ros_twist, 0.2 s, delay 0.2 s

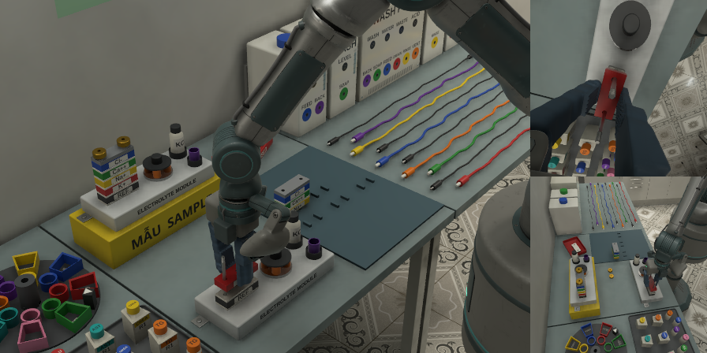R 517 240 89, 0 0 -100, -95 30 0, 29. Base. Camera 47 1115 943, 36 -75 -55, -91 -42 -2

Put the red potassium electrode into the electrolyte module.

twist: {linear: {x: -0.004, y: 0.005, z: -0.006}, angular: {x: 0.00, y: 0.00, z: 0.00}}
gripper: {position: 0.023}
cmd_vel: {linear: {x: 0.000, y: 0.000}, angular: {z: 0.00}}
